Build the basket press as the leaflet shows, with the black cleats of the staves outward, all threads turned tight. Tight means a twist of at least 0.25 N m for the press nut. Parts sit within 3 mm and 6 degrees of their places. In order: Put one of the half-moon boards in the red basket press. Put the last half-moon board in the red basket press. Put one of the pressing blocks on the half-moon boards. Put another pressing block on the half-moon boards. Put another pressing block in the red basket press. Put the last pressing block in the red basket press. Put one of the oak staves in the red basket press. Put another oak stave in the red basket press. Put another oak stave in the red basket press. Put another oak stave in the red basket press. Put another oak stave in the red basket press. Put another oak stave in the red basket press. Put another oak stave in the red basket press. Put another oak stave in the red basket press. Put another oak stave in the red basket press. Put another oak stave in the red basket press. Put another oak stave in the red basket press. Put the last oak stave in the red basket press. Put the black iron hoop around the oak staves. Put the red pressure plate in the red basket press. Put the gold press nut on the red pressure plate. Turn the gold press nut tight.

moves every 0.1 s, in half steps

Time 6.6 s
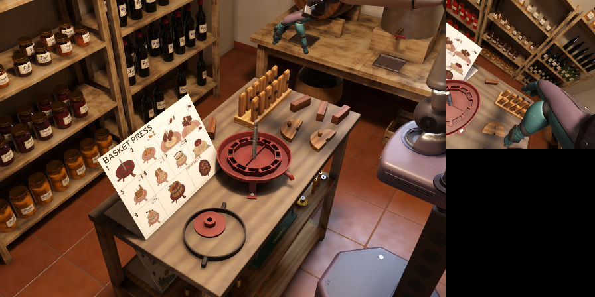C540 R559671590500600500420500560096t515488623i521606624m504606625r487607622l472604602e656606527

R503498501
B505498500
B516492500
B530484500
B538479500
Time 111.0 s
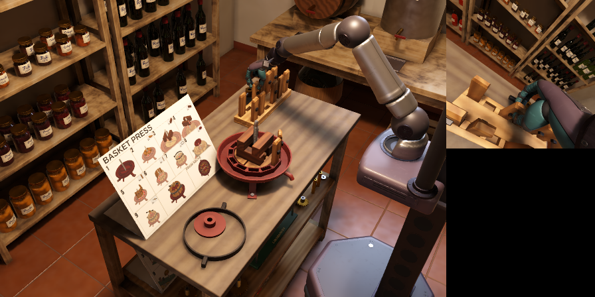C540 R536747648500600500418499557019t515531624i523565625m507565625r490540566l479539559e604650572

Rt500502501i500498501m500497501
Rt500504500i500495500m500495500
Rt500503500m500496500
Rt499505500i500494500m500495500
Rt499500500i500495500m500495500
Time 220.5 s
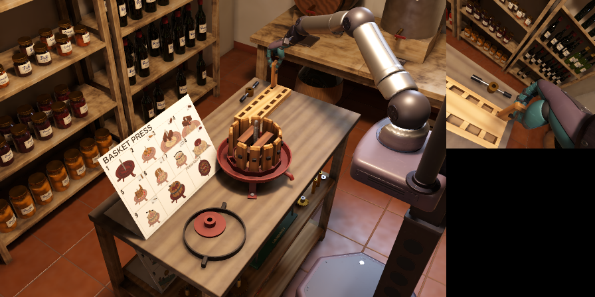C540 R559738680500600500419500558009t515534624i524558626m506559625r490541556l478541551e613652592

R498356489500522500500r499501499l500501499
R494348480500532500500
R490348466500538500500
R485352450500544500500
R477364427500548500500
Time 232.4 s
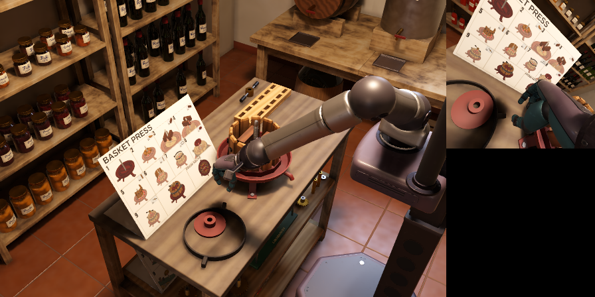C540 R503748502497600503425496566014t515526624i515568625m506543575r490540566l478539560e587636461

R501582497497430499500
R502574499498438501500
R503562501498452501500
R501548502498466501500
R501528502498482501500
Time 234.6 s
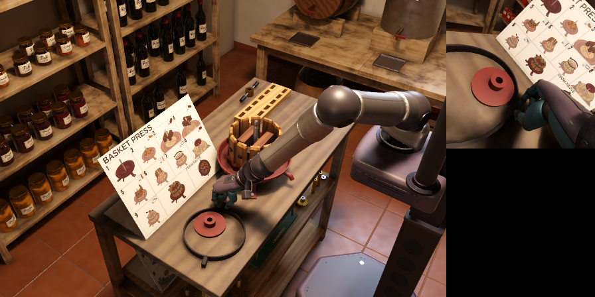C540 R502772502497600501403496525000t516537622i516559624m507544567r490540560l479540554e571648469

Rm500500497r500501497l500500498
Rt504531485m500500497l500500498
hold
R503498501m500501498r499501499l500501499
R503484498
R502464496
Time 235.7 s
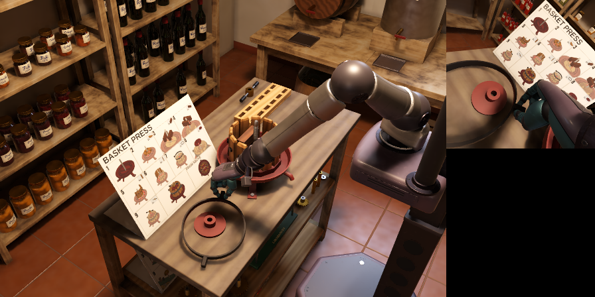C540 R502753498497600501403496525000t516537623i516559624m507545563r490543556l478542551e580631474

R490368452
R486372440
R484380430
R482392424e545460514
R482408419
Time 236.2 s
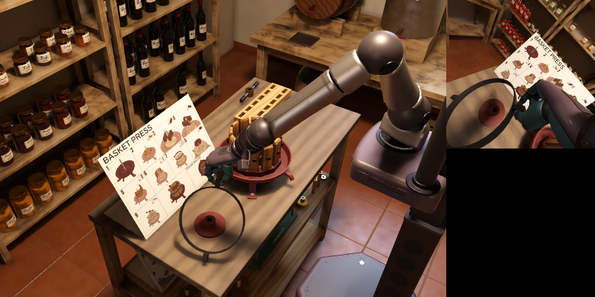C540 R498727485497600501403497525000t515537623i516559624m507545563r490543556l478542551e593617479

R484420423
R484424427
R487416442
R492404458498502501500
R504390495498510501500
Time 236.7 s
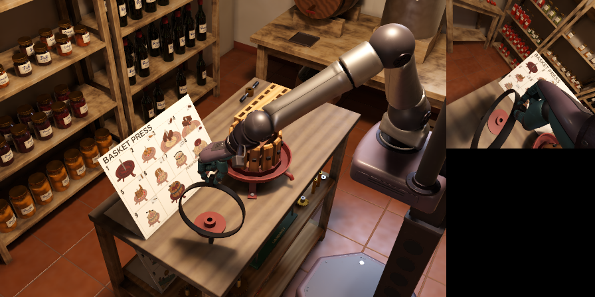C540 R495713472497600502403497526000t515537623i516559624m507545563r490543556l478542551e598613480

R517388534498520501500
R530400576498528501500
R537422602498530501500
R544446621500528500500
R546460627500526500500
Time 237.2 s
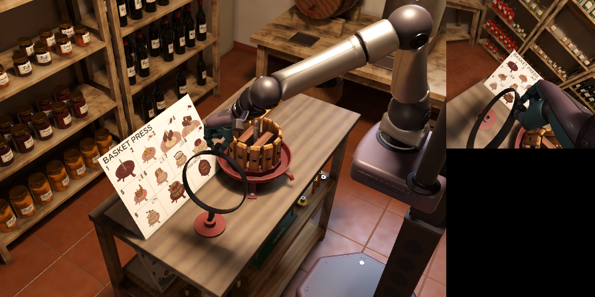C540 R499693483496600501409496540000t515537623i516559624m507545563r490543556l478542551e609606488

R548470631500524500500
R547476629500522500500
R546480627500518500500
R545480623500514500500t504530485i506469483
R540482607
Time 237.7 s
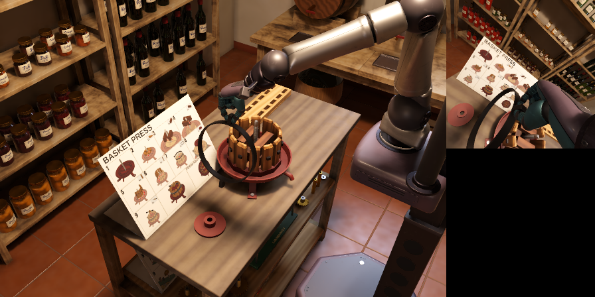C540 R508687510497600501416496555000t515537623i516559624m507545563r490543556l478542551e617600497

R536484593502504499500
R527488568
R520490549
R513492527
hold
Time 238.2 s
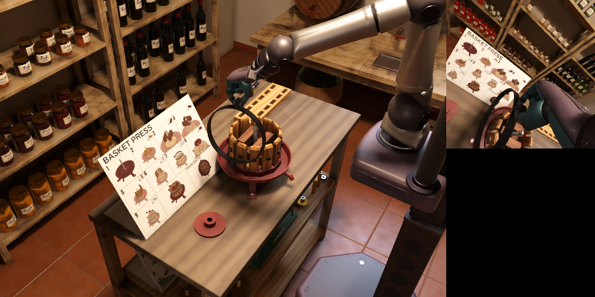C540 R514685527497600502418496557000t514537623i517559624m507545563r490543556l478542551e621599503

hold
hold
R513498513
R521500525
R530500536
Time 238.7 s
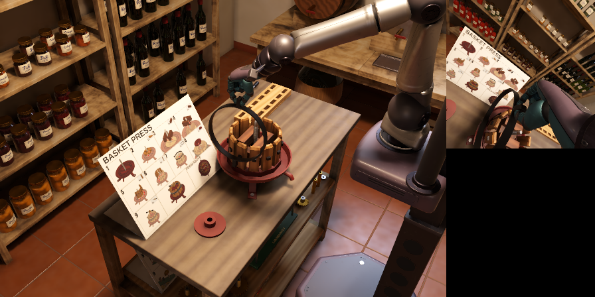C540 R515685529497600502418496557000t514537623i517559624m507545563r490543556l478542551e621598504

R532498539
R534498542t506530485
R535502547
R538506552
R542512558
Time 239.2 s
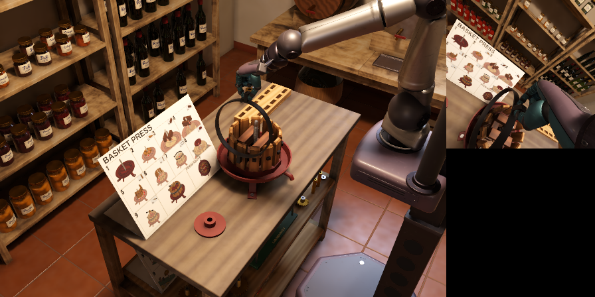C540 R521686537497600502418496557000t515537623i517559624m507545563r490543556l478542551e626597508

R549518566
R556528573
R558538577
R558548579
R556560576
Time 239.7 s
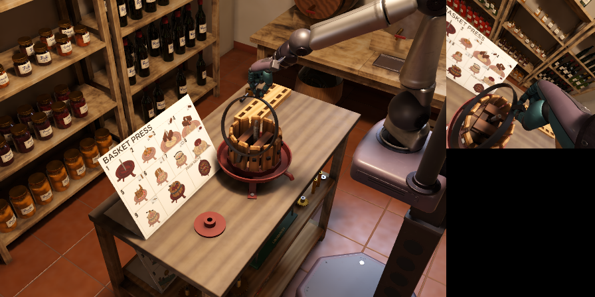C540 R532693553497600502418496557001t516536623i517559624m507545563r490543556l478542551e629597511

R552568571
R548574564
R542574558
R536570548
R529560538
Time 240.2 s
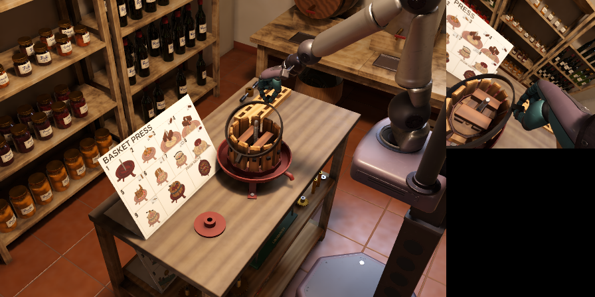C540 R540707565497600502418496557001t516536623i517559624m507545563r490543556l478542551e621598516

R522548526
R516536518
R511520510
hold
hold
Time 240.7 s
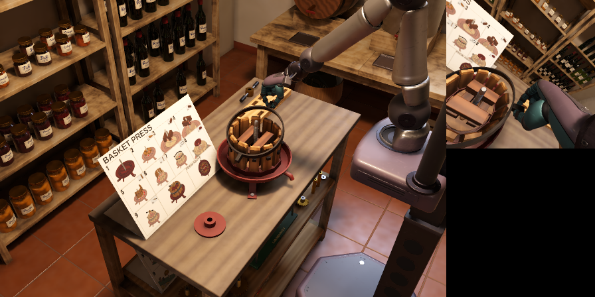C540 R544716570497600502418496557001t516536623i517559624m507545563r490543556l478542551e618599523

Ri506469482
R503498501
R504500502
R507514507
R510528515
R514542517
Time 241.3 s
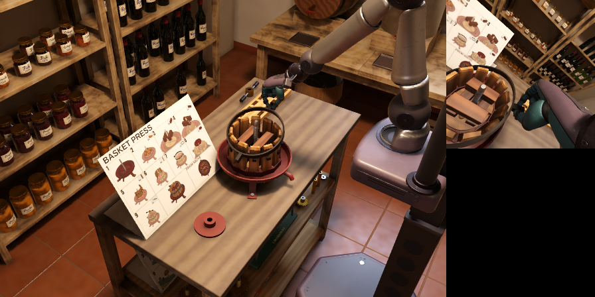C540 R544719571497600502418496557001t516536623i516559624m507545563r490543556l478542551e617599525

R512544516
R510544512
R509542511
R508540509
R508538509
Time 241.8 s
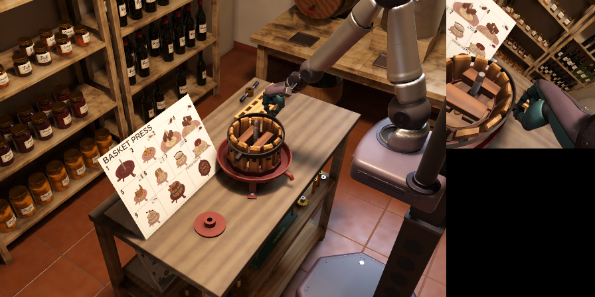C540 R546729574497600502418496557001t516536623i516559624m507545563r490543556l478542551e612603535

R506534506
R506532506
R505528504e483516530
R502526503
R502522503
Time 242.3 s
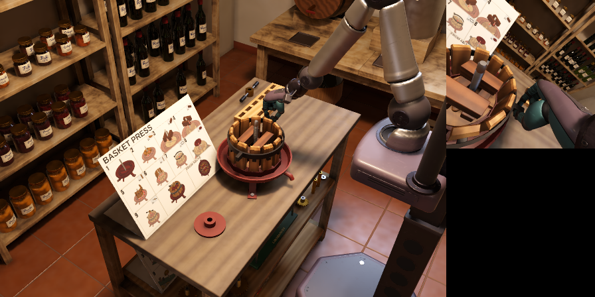C540 R546735575497600502418496557001t516536623i516559624m507545563r490543556l478542551e608606542

R503518501
hold
hold
hold
hold
R502500503
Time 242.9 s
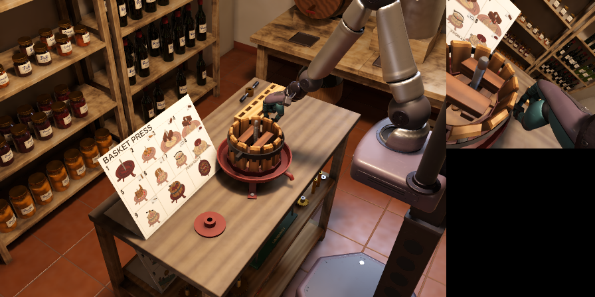C540 R546737574497600502418496557001t516536623i516559624m507545563r490543556l478542551e606607544

R499500506
R499502506
R499504503
hold
hold
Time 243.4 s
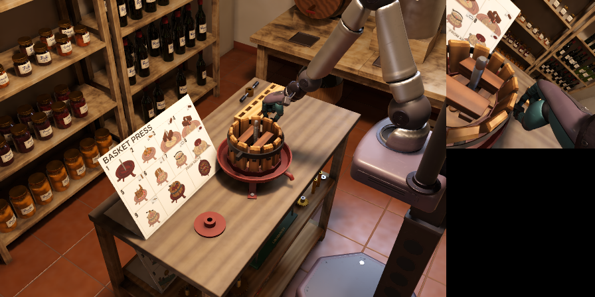C540 R546738575497600502418496557001t516536623i516558624m507545563r490543556l478542551e606608544

hold
R502498499
hold
hold
hold
Rt503530485
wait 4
Rt501516494i503483493
Rt500501500i500499500
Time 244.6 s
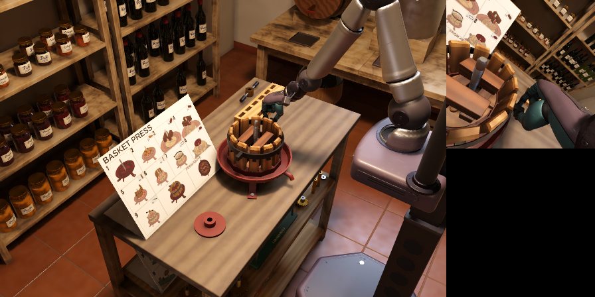C540 R546738575497600502418496557001t516536623i516559624m507545563r490543556l478542551e606608544

Rt500498500i500502500
Rt500498500i500502500
hold
hold
R503490501
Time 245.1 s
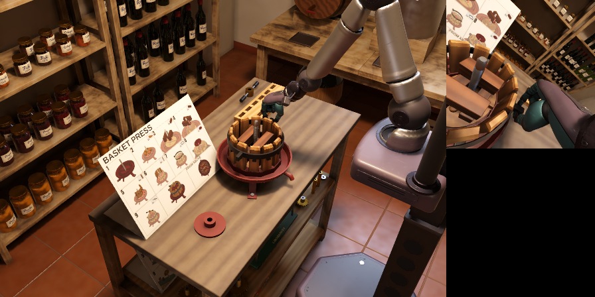C540 R546738575497600502418496557005t516533623i516561624m507545563r490543556l478542551e606608544

R504476500
R502456496
R498440489
R494440483t500497500m500500502r500499502l500499501
R489454479t500496501i500501501m500498506r500497503l501498505
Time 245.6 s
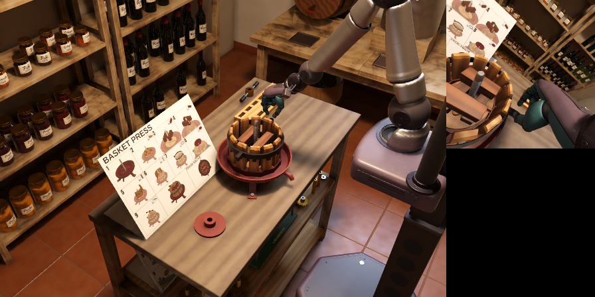C540 R545728573497600502418496557006t516532623i516561624m507545564r490542557l478542551e611603537

R490472480i499503501m500499504r500498506l500499503
Rm500499507r500499504l501498506
hold
Ri500501500m499500505r500500502
Rr500500502l500500502
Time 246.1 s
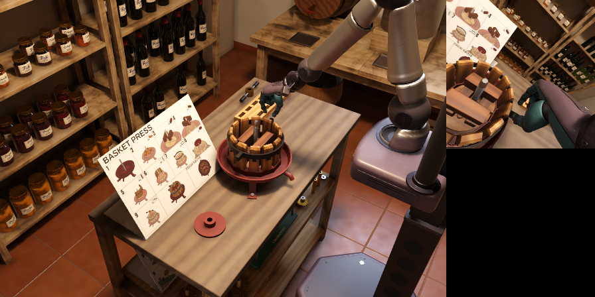C540 R544726571497600502418496557010t515529624i515564625m507543572r490540562l479539558e612602532

Rm500500502r500500502
Rm500500502r500500502
Rt499496501i500505501m500500504
Rt499485503i501517503m499503520
Rt499470502i503530502m498524542r500500501
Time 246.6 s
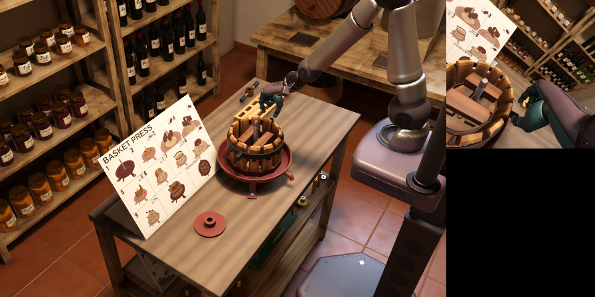C540 R544726571497600502418496557024t515521626i516576627m506543585r490540565l478539559e612602532

Rt500465498i507534498m499547547r500500501
Rt501473496i506525496m501557532
Ri505512497m502536511r500500501
Rm502522500
hold
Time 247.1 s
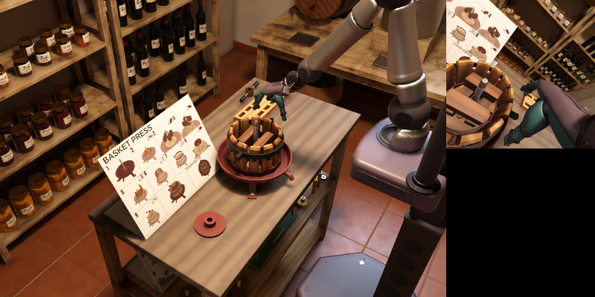C540 R544726571497600502418496557096t515489623i523605624m506602626r490540566l478539559e612602532

hold
hold
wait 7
R497476492500496500500t500512501i501493501m500492500
R493454481500490500500t500516501i501488501m500487500
R472436449500480500500t500515501i500487501m500488500
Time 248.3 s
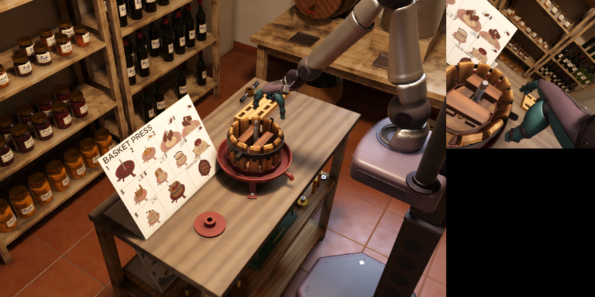C540 R543724571497600502417497556092t515494624i524601625m507602625r490540566l478539559e614601530

R454436418500472500500t500512500i500489500m500488500
R435450387500466500500i500489500m500488500
R425468372499460498500t500507500i500490500m500488500
R423484364499456498500t500505500i500496500m500495500
R422492363499454498500i500496500m500496500
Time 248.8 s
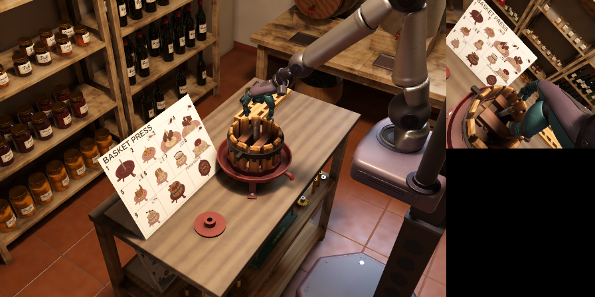C540 R532714551497600502407497536057t515510624i524583626m507582625r490540566l478539559e616599521

R422496363498452501500t500509500i500496500m500496500r500500499
R422498363498450501500t500501500i500497500m500498500r500501500
R422498363497448499500t500511499i500495499m500495499r500500499l501500499
R422500363499446498500t500497500i500501500m500501500r500500501l501500501
R420508364500446500500i500501500
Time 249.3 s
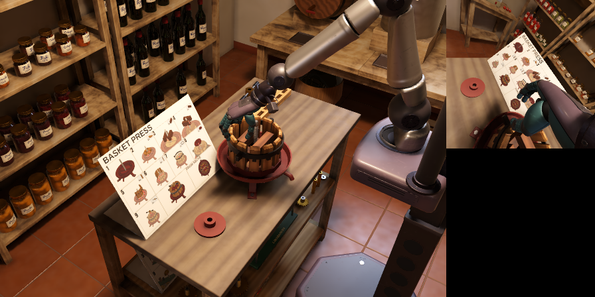C540 R513713519499600500400499497043t515519624i524578625m507578625r490540565l479539559e606602522

R424522366500446500500l500500501
R427548375500448500500
R435574387497448499500
R447604406498450501500
R457624425498452501500
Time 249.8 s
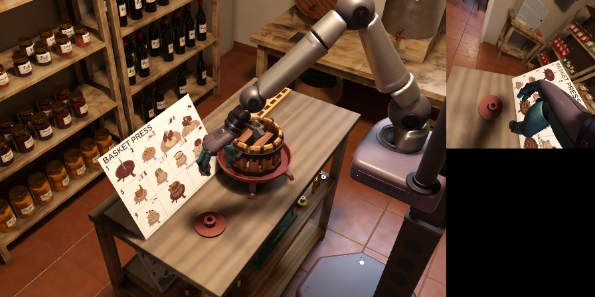C540 R497725493500600500409500459051t515514624i524580626m507580625r490540566l479539560e585615527

R470640446500456500500
R481644462500460500500
R489638479498466501500
R495622489498472501500
R500594496498480501500
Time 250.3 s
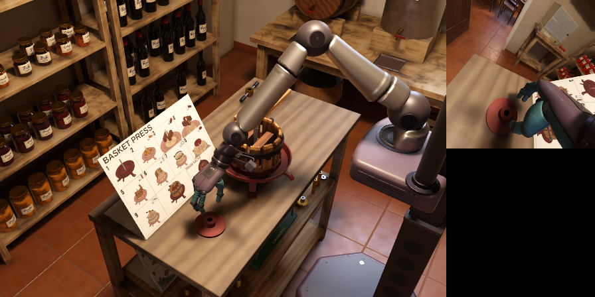C540 R492751485500600500423500436051t515513624i524580626m507580625r490540566l479539560e565640538

R502566496500486500500
R502536499
hold
hold
hold
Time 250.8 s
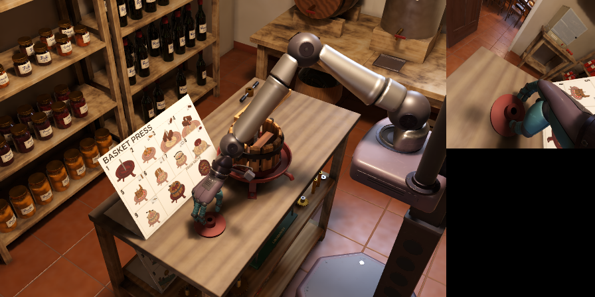C540 R492763484501600500429500430051t515513624i524580626m507580625r490540566l479539560e562649540

hold
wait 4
R503514501t500504500i500498500m500499500r500500499
R503532501501500502500t500510499i500495499m500496499r500500498l500500498
R506544501t500506500i500497500m500498500r500500499l500500499
R506542501t501517497i499492499m499491498r500500498l500500498
